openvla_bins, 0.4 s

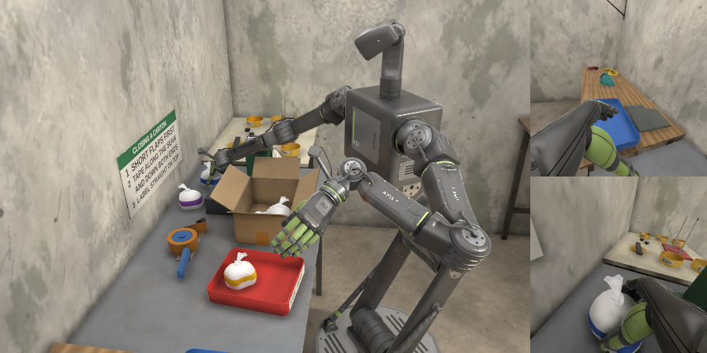R -248 1 2076, -40 71 58, 21 -55 81, 75, tips 16 -2 126, 21 89 125, 4 87 125, -12 85 122, -27 84 110. L 37 134 1048, -70 60 38, 22 -33 92, 96, tips 15 12 123, 21 -106 124, 4 -106 125, -13 -107 122, -28 -104 102. Base. Camera 959, -5 -89 -45

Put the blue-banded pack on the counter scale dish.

127 113 121 128 128 128 153 128 129 127 128 127 128 128 126 128 128 126 128 128 127 128 128 128 128 128 128 128 255 128 128 128 128 128 128 128 128 128 128 128 128 128 128 128 128 128 128
